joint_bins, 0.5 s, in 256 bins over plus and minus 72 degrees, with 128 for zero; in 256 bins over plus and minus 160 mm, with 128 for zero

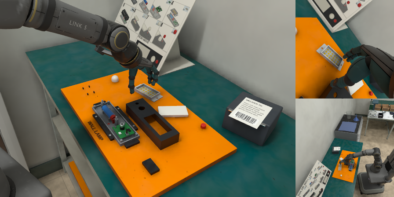R joints 19 12 9 107 -4 24 2, 535 -80 77, 0 -1 -100, 98 -18 0, 64, tips 13 1 104, 18 77 106, 3 78 105. Torso joints 417. Camera 11 -481 499, 66 48 -58, 60 -80 3

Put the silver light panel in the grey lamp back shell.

123 143 127 112 125 130 130 204 128 128 128 128 128 128 128 128 128 128
